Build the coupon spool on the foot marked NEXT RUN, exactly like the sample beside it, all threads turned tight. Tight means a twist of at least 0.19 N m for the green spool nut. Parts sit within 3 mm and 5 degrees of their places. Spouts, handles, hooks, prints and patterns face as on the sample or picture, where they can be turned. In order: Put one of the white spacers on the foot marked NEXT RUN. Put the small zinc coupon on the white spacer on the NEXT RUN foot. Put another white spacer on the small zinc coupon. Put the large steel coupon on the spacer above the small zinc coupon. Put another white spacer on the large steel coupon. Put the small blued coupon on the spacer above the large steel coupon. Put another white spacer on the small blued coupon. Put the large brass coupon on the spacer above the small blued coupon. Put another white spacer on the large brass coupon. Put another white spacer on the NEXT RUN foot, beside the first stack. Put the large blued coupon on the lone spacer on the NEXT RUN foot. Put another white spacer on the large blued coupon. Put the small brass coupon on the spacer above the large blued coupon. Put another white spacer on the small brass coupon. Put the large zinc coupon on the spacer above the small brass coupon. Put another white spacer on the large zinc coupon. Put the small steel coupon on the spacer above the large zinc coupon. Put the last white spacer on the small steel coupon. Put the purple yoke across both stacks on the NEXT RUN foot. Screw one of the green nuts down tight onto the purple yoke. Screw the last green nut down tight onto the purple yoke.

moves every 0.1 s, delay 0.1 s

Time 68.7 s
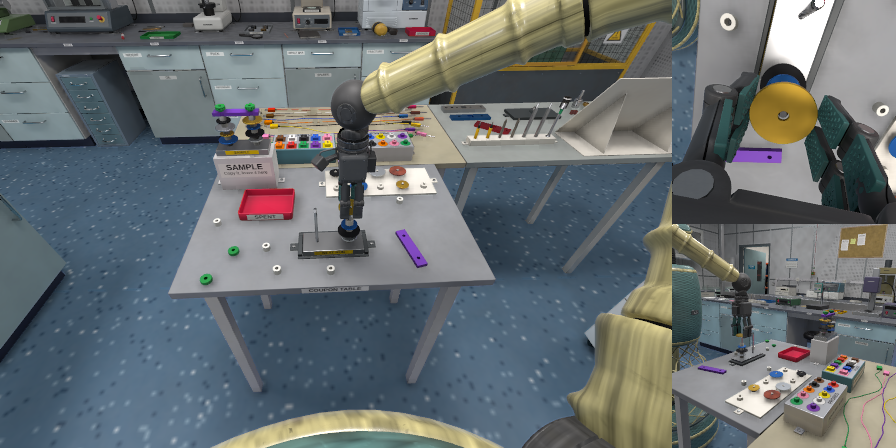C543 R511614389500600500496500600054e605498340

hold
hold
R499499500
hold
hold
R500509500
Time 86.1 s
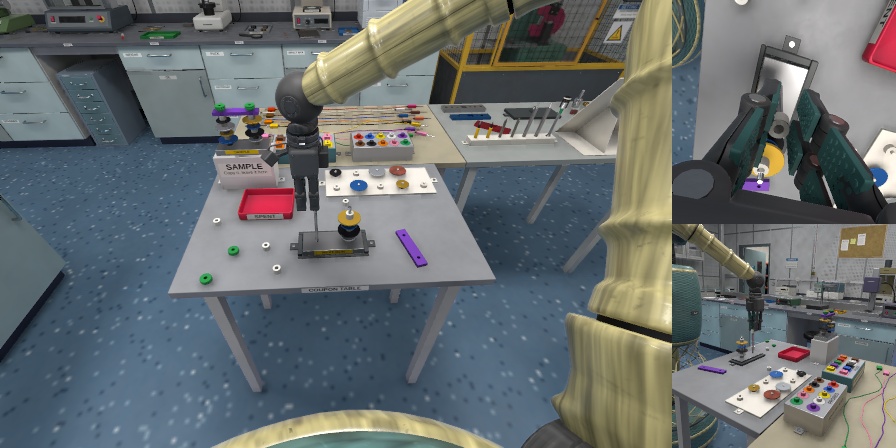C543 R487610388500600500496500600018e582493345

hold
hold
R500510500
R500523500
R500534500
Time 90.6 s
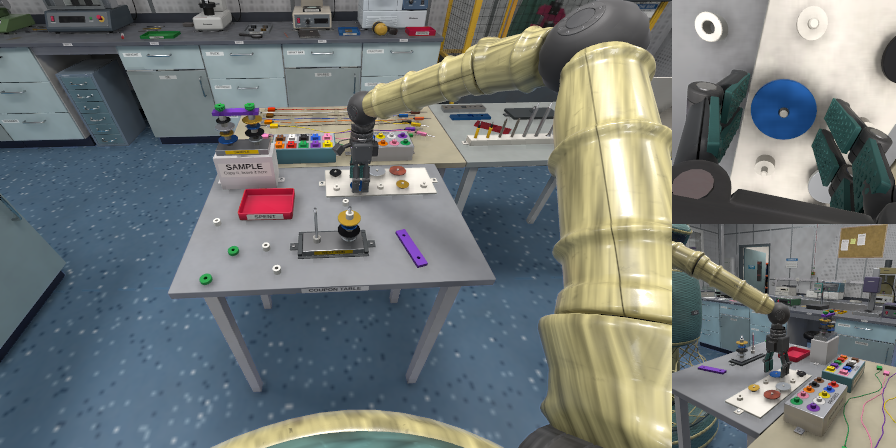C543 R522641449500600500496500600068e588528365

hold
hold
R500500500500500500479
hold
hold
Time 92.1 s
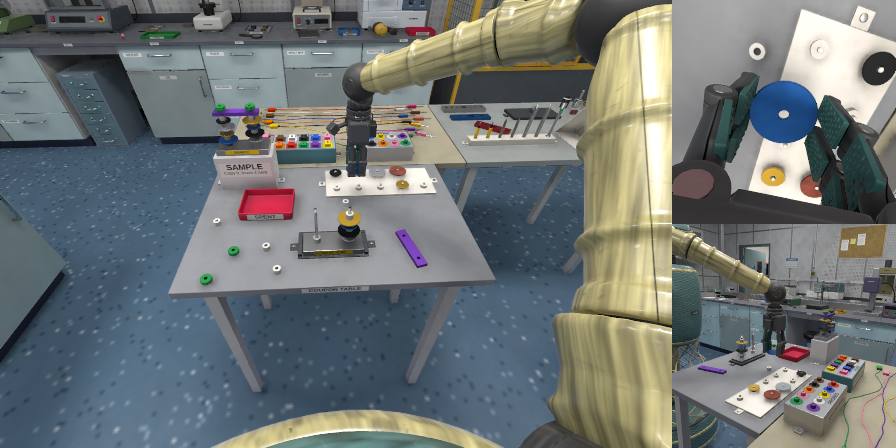C543 R517619440500600501496499600053e592515358

R477486454e501478486
R476489453e499479487
R476490452e497481487
R476490453e496481487
R476490452e494481488
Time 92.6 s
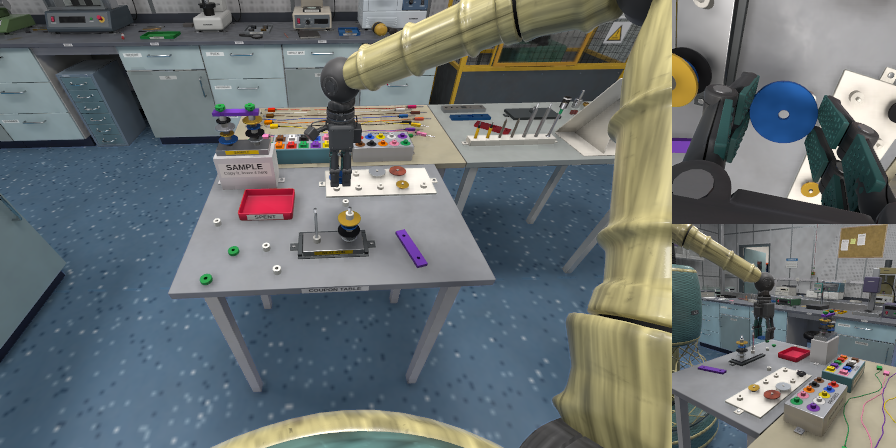C543 R505612416500600501496499600053e592503350

R476492453e493482489
R477496455e491485490
R480501461e489488493
R487507474e491494498
R493510486e494499502
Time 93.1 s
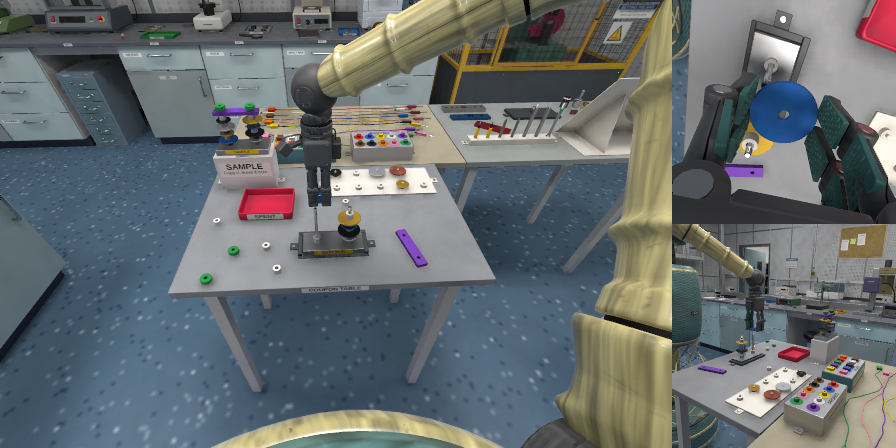C543 R493608392500600501496499600053e587493344

R497508495
hold
hold
hold
R500501500
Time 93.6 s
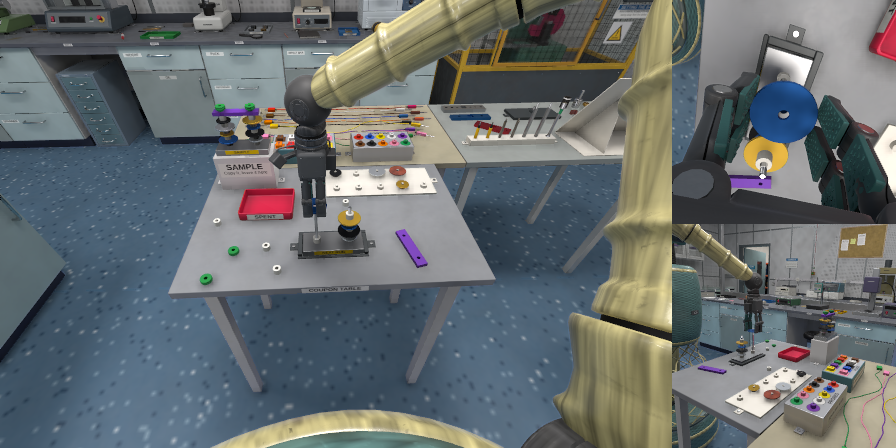C543 R491612388500600500496500600053e585493345

R500502500
R500503500
R500504500
R500505500
R500505500
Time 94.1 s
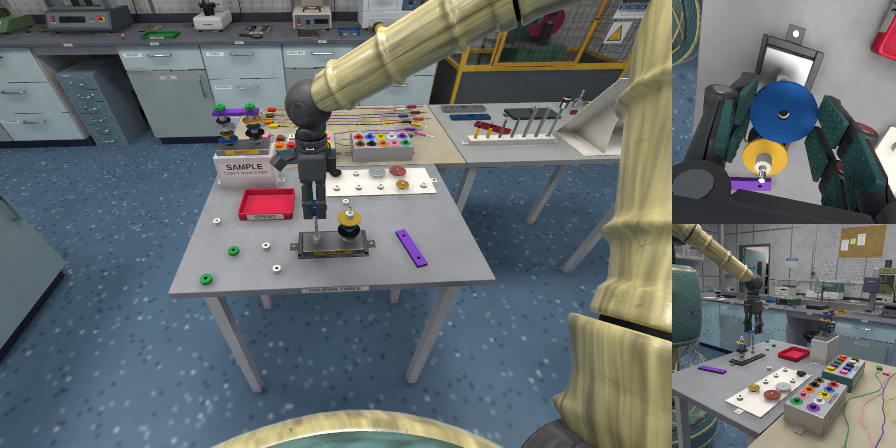C543 R491613388500600500496500600053e585494345

R500503499
R500501499
hold
hold
R499508500
R500519500
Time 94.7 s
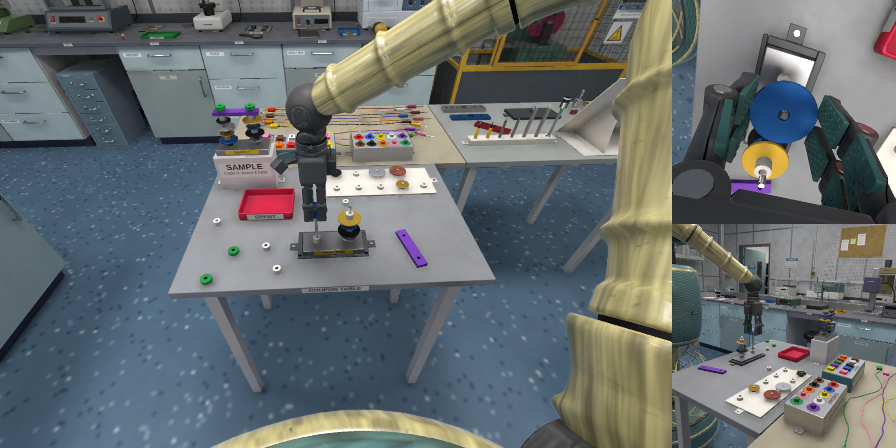C543 R491615388500600500496500600053e584494346

R500529500e493511511
R499534500e491513513
R500535500e489513513
R500530499e490511511
R500522499e493508508
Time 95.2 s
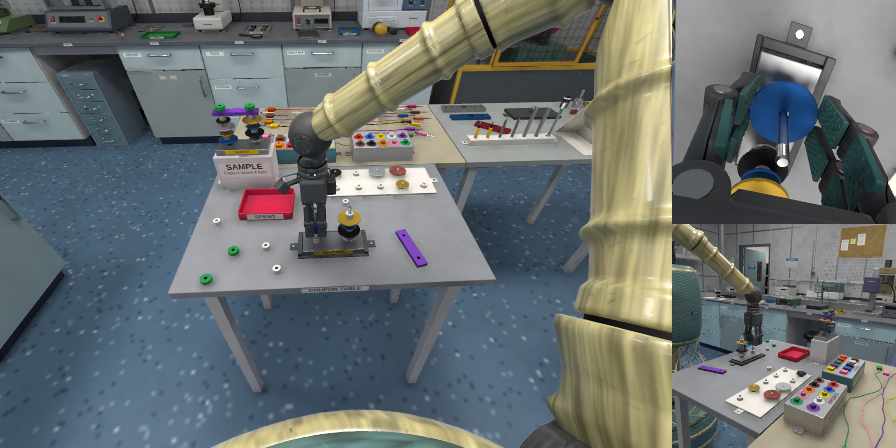C543 R491630388500600500496500600053e579500351

R500514500501500500514e496506505
R500506500e498503502
hold
hold
R500498500
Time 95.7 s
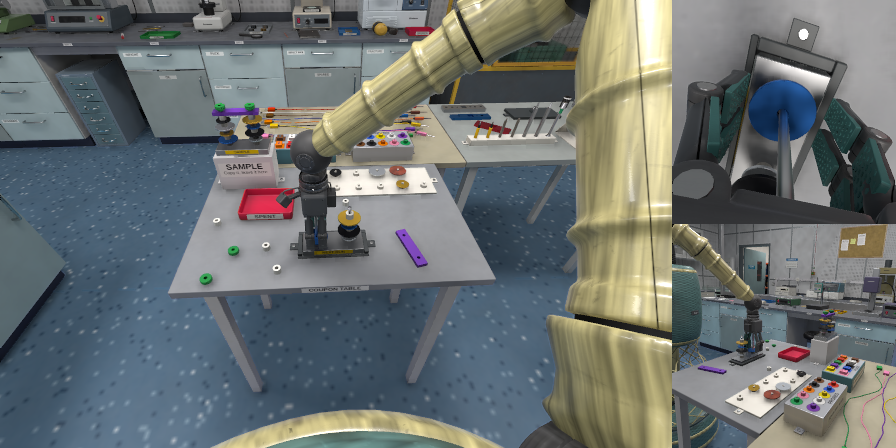C543 R491637388500600501496499600067e577502354

R500488500
R499474500
R499458499
R498450498e516483483
R488456490
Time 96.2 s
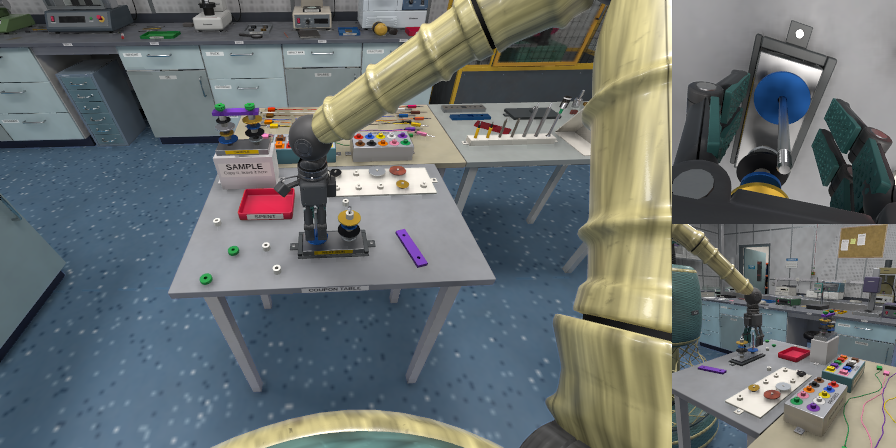C543 R491626388500600501496499600067e580498350

R476470481499500500467
R465492473
R460511470
R461525470e457501508
R463531472e457506510
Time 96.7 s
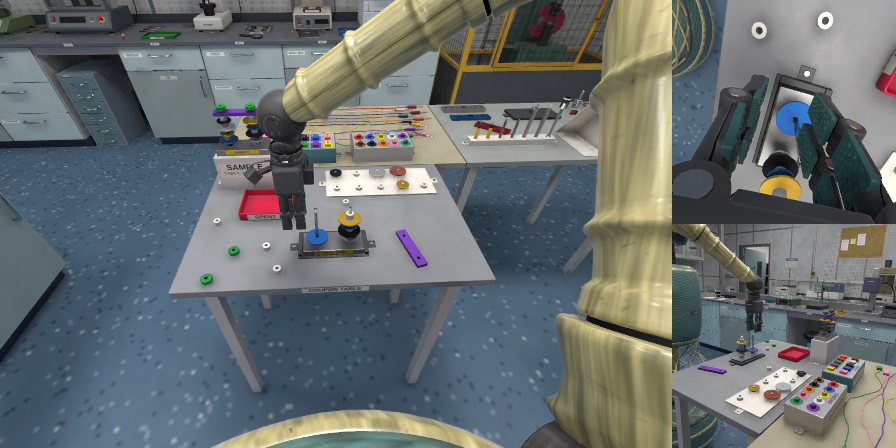C543 R478616378500600500496500600033e572491346

R470535476e459508511
R477536482e463510510
R487530490e475510509
R495522496
R499510499
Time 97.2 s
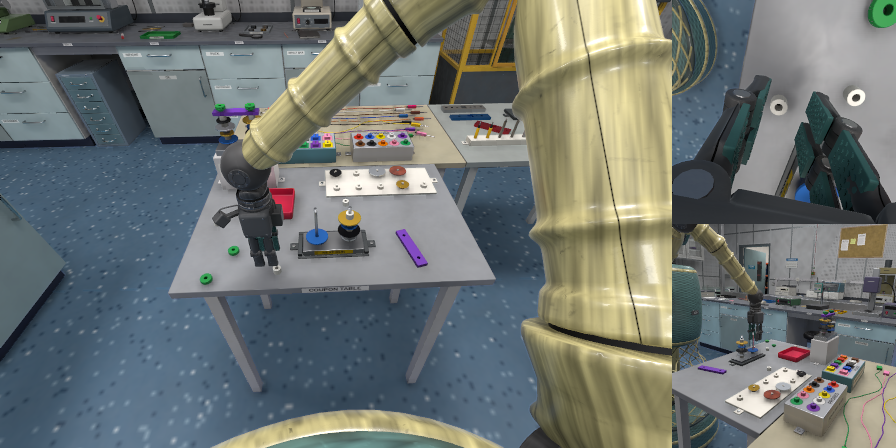C543 R463633367501600500496500600034e551495351

R500503499
hold
hold
hold
hold
R500507500
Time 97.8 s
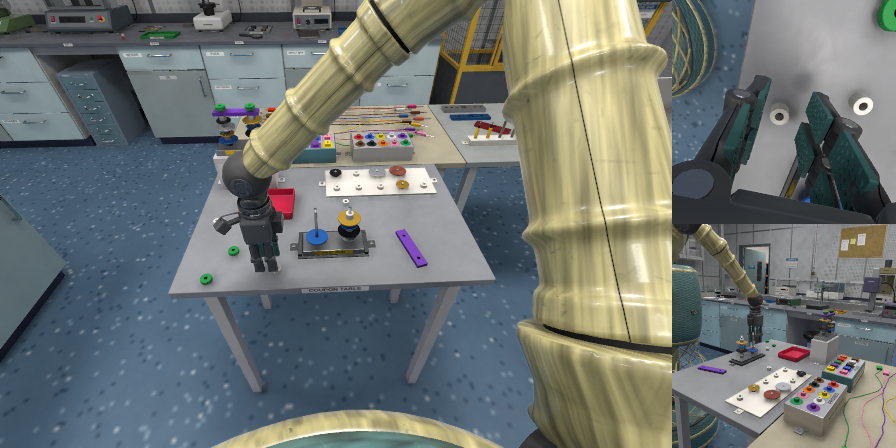C543 R463636367500600500496500600034e549496352

R501515500
R501517500
R500514500
R500509500
R500504500
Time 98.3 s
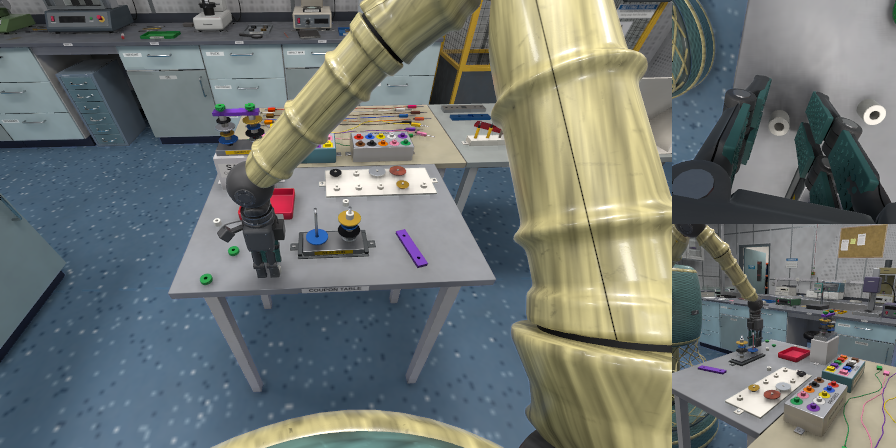C543 R463642367500600500496500600034e546498354

hold
hold
R500500500500500500476
hold
hold
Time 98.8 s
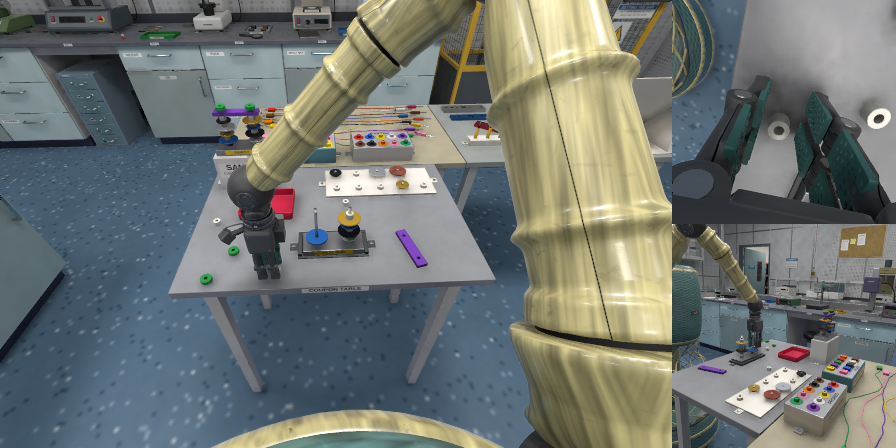C543 R464643367500600500496500600027e546499354

hold
hold
hold
R499493500
R500480499e512493495
R502465500e522487491
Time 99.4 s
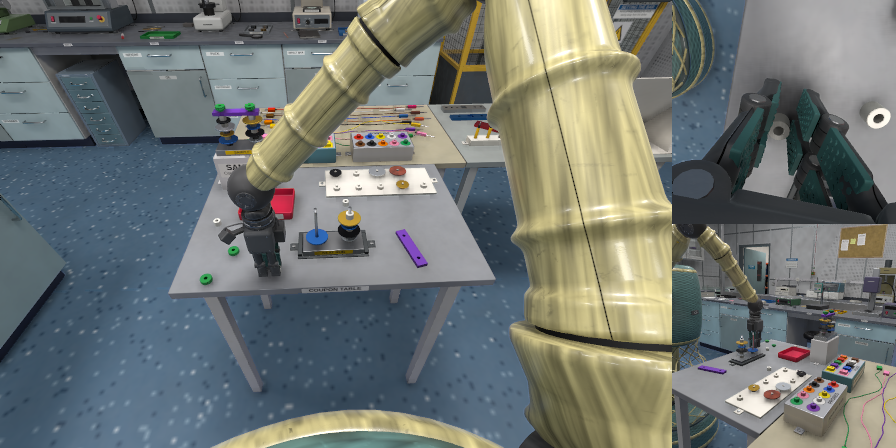C543 R463642367500600500496500600018e546498354

R504452503e528483487
R509448509e534483485
R516449515e539486486
R525457522e541492489
R532466528e542497492
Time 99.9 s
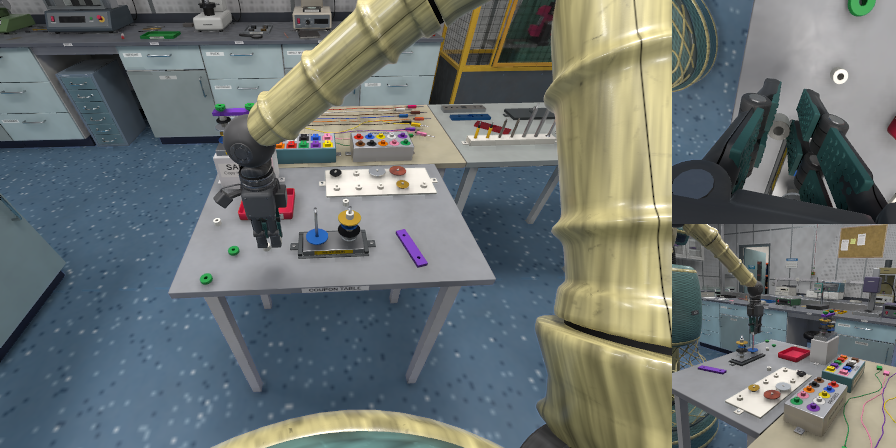C543 R468618371500600500496500600018e562490347

R535475532e540502495
R535484533e535506497
R529495527e525507499
R518505517e513506502
R508508507
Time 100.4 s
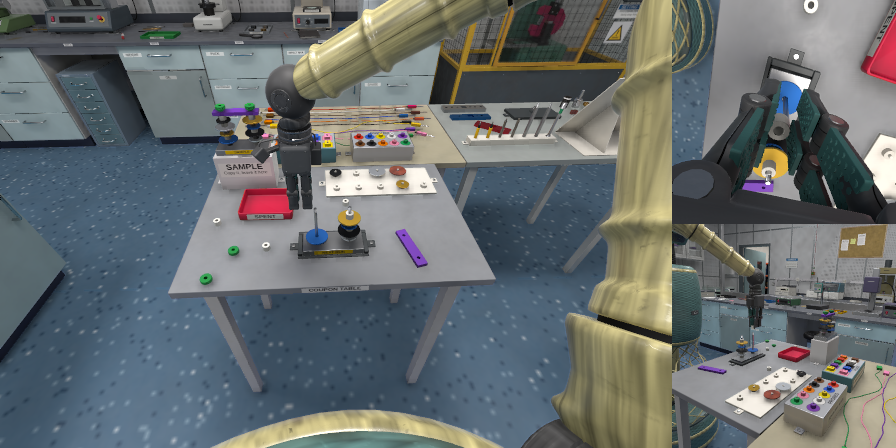C543 R485606386499600500496500600018e582492344

R502505502
hold
hold
R500501500
R500503499
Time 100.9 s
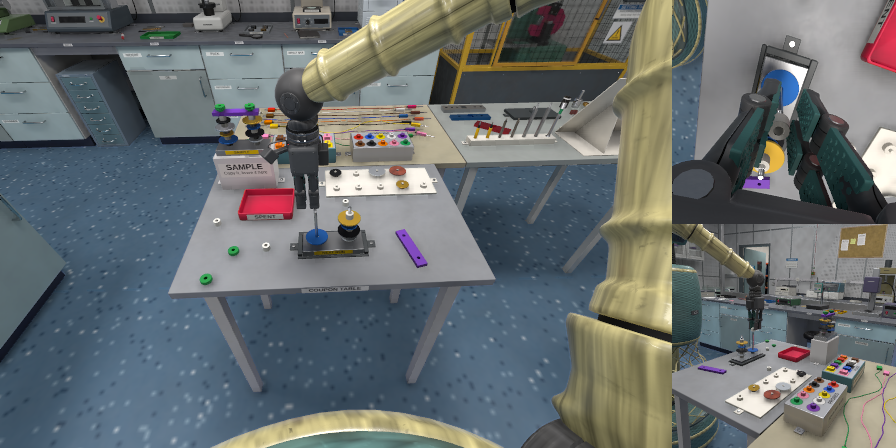C543 R487609388500600500496500600018e583493345

R500504499
R500505500
R500505500
R500505500
R500504499
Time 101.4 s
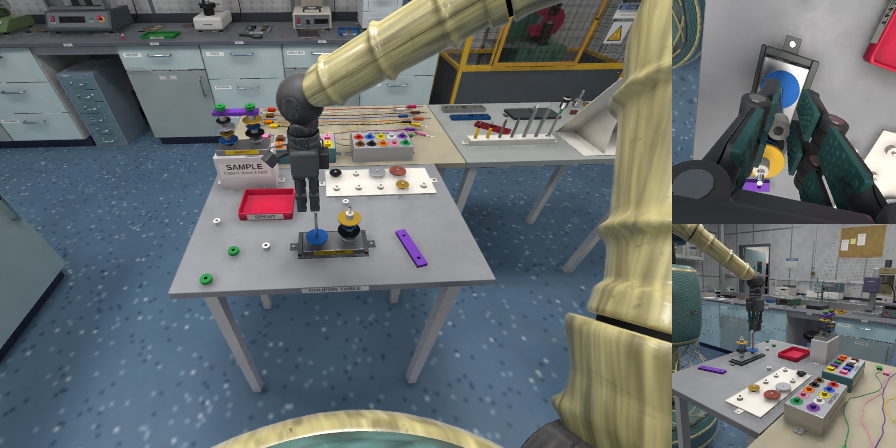C543 R487611388500600500496500600018e582493345

hold
R500500500
hold
hold
R500508500
R499518499
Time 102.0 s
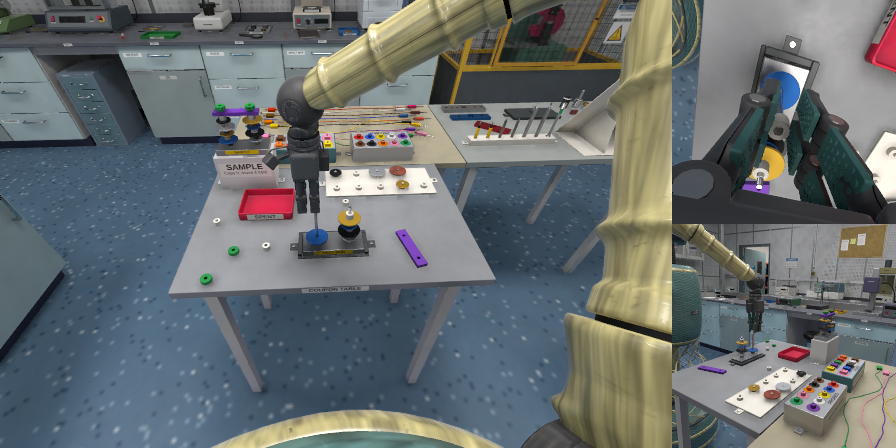C543 R487612388500600500496500600018e582494346

R499529500e492510511
R500534500e491513513
R500534500e491513512
R500530500e491511510
R499521500e493508508
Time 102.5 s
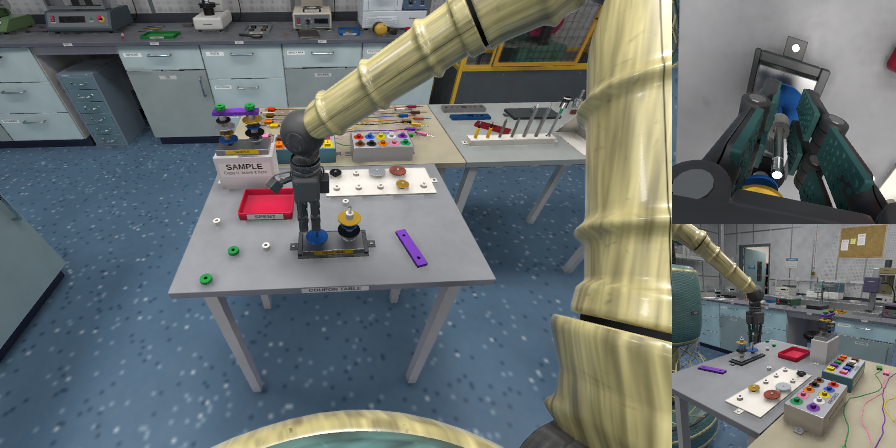C543 R487628388500600500496500600018e578499351

R500513500501500500517
R500506499
R500501499500500500500
hold
R500498500
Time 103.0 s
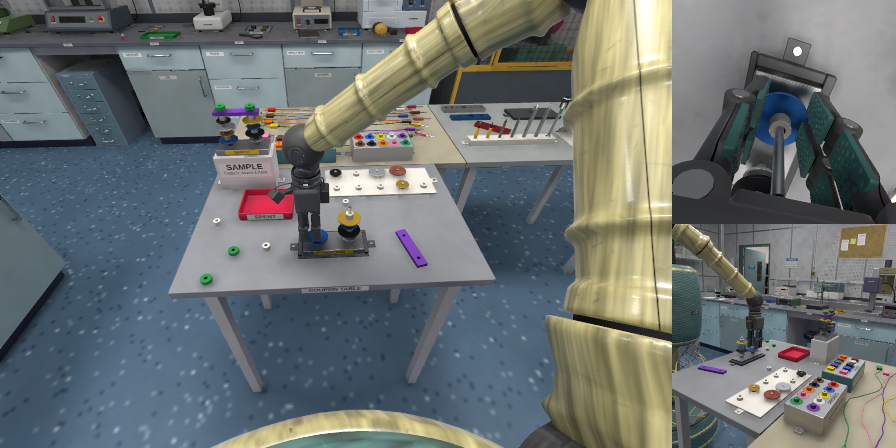C543 R487633388500600500496500600035e575501354

R500487500
R500473500500500500517
R500458499e515485485
R501449500e519484482
R507446506e522486482
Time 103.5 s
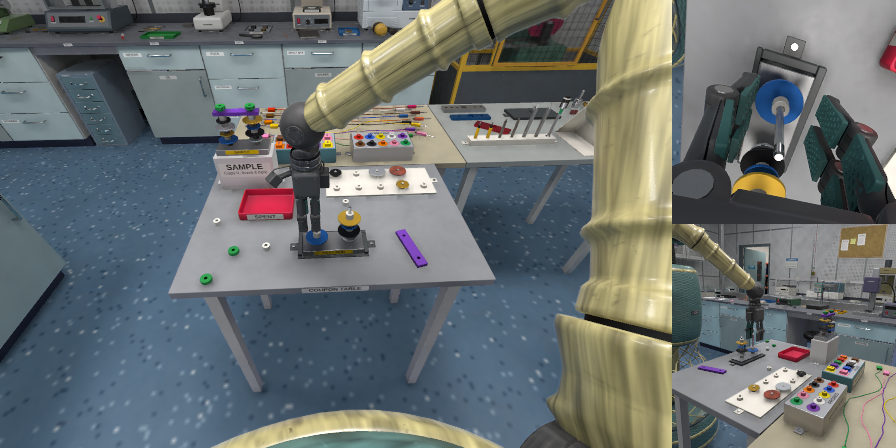C543 R487620388500600500496500600052e579497350

R515451514e524490484
R526467524e527499490
R535485533e528508496
R541501538e527515501
R541510537e523517504
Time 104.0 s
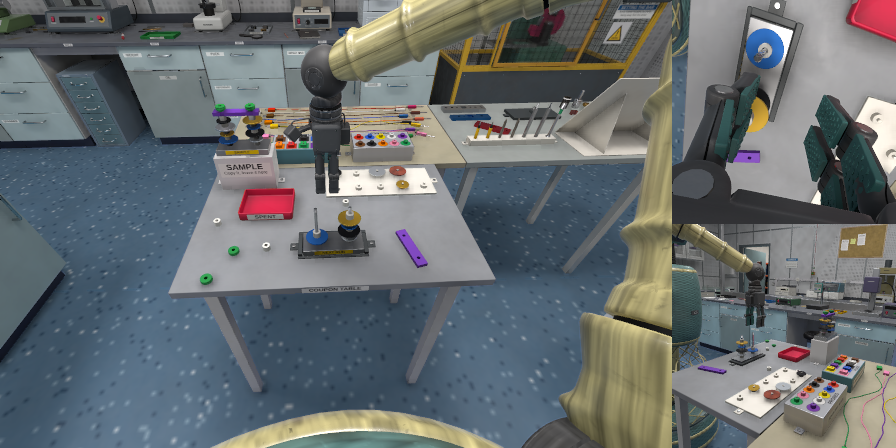C543 R500602400500600500496500600052e593494343

R540514537e521518506
R539515537e519519506
R540516537e518519506
R540515537e516518505
R540515536e514518506
